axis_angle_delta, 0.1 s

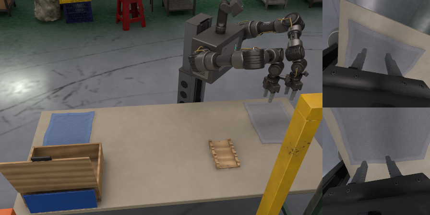R 465 -74 147, 0 0 -100, 79 -61 0, 49. L 553 36 146, 0 0 -100, 79 -62 0, 50. Base. Camera 899 -1630 1259, -49 61 -63, 77 64 1

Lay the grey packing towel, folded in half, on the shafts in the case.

right position: 0.0 0.1 0.0; rotation: -0.84 -0.54 0.01 0.1
left position: 0.0 0.1 0.0; rotation: -0.75 -0.66 0.06 0.1
base: 0.6 0.0 -2.9
